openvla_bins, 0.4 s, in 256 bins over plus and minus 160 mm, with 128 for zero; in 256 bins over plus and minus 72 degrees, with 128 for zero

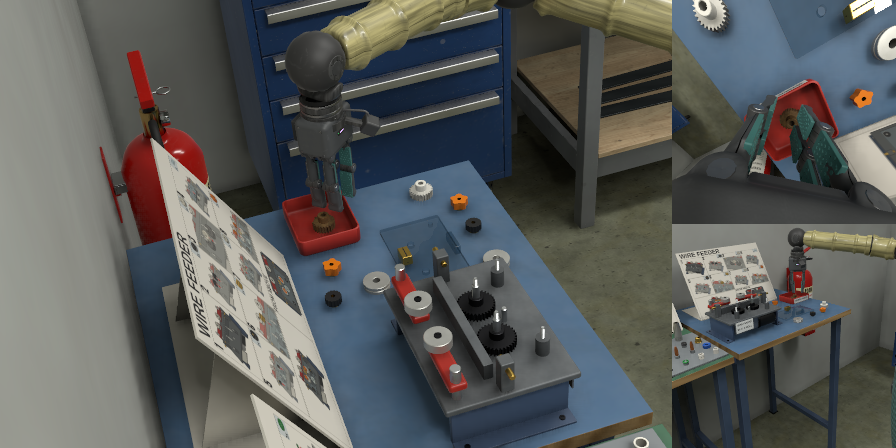R -4 -51 1616, 11 79 60, -48 58 -66, 30. Camera 1009, -11 -79 -61

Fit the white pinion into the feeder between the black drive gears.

197 102 144 128 128 128 68
